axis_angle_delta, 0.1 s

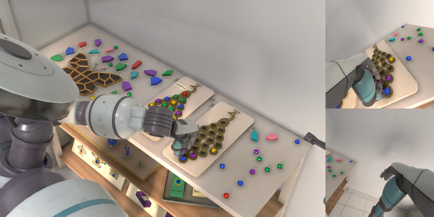R 718 -381 264, 0 0 -100, 100 0 0, 119, tips 21 -14 152, 30 130 154, 6 130 155. L 627 109 17, 0 -1 -100, -98 -21 0, 2, tips 24 -41 133, 27 -70 135, 9 -56 79. Base. Camera 2 -543 1083, 45 56 -69, 77 -64 -1

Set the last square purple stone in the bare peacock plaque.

right position: 0.1 0.0 0.0; rotation: 0.71 0.70 -0.11 0.1
left position: -0.2 0.0 -0.2; rotation: 0.34 0.90 -0.25 0.3; gripper: 0.0; thumb: 0.0 -0.4 -0.2; index: 0.1 0.5 -0.2; middle: 0.0 0.0 0.0
base: 0.0 0.0 0.0
